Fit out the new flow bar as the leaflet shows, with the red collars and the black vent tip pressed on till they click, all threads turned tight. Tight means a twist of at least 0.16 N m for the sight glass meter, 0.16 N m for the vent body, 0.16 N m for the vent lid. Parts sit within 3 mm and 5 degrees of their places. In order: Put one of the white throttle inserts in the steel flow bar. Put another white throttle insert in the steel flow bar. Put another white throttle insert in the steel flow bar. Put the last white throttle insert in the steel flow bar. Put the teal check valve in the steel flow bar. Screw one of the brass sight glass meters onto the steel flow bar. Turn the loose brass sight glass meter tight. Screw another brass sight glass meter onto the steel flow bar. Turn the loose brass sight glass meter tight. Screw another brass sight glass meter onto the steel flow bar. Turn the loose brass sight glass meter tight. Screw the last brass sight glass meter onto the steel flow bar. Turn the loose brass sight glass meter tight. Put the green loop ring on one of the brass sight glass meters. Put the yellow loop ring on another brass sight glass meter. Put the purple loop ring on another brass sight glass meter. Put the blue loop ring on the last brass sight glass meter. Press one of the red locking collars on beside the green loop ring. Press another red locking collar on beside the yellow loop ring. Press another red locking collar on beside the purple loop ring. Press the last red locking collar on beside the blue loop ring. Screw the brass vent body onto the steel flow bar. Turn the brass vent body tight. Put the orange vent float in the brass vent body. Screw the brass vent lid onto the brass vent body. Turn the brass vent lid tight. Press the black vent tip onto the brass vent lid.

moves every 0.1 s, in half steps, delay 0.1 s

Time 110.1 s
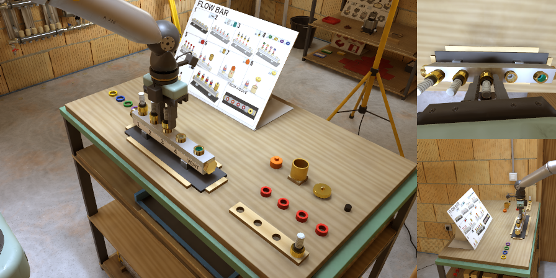C536 R477640457500600500571500430027e405539422

R500502500500522500500
hold
hold
R500504500500500500511
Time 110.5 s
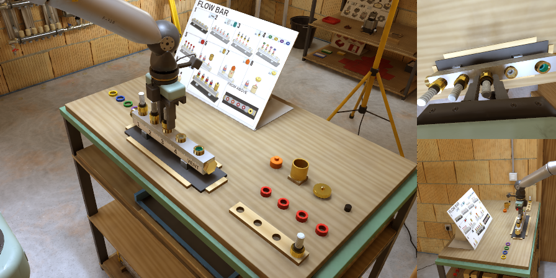C536 R477640457500600500561500421027e404540424

hold
R500502500
hold
R500498500500492500500
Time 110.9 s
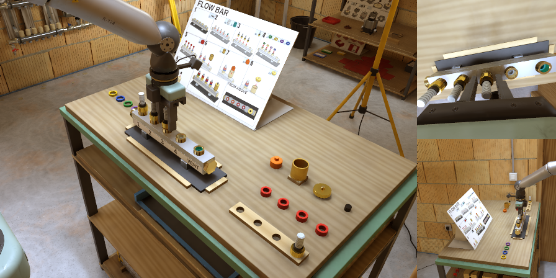C536 R477640457500600500561500421038e404540424

R500500500500452500500
R500500500500410500500
R501500498500390500500
R500500500500386500500
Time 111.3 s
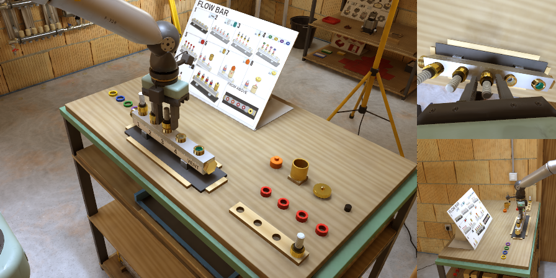C536 R477640457500600500590500456038e406539421

R500500500500386500500
R500500500500386500500
R500500500500386500500
R500500500499386502500
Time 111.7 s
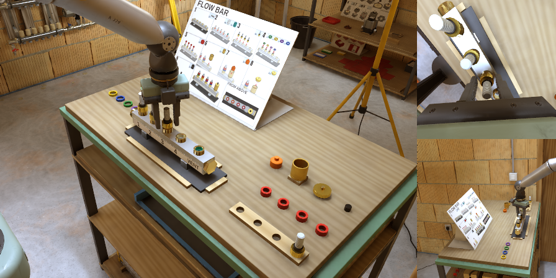C536 R477640457500600500592500540038e411536416

R500500500499386502500
R500500500502388501500
R500500500502388501500
R500500500500386500500
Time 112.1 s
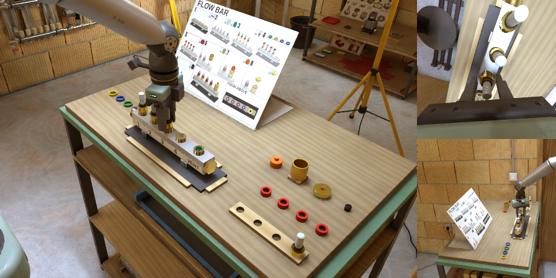C536 R477640457500600500529500596038e415535411

R500500500500386500500
R500500500500386500500
R500500500500386500500
R500500500500386500500
